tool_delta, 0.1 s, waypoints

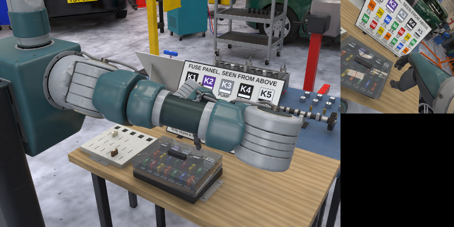R 78 573 898, -2 100 1, 58 0 81, 40, tips 15 19 124, 24 75 125, 7 74 126, -10 41 65, -21 39 60. Base. Camera 1610, -2 47 88, 100 4 0

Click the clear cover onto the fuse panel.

done
